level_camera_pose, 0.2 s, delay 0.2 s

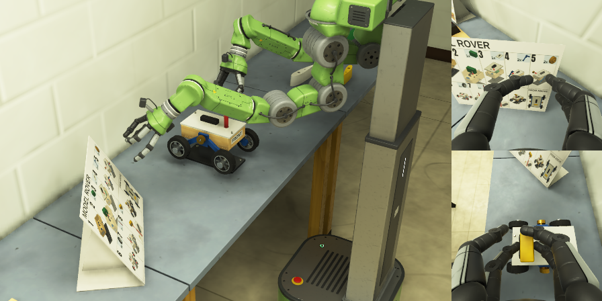R -6 1014 1981, -29 82 -49, -86 0 51, 19, tips 18 -37 147, 18 -2 139, -18 18 149, -18 -18 149. L -290 1013 1670, -75 65 -15, -19 0 98, 19, tips 18 38 146, 18 2 139, -18 -61 146, -18 61 147. Base. Camera 1293, 0 53 85, 100 0 0
R498753745471582451414500551019t500500500i500500500m500500500r500500500 L428753667425565485481500598019t500500500i500500500m500500500r500500500 B500500500

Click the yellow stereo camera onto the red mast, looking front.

R499755745471582451414500551018t500499500m500486496r500514496 L428753667425565485481500598020m500499500
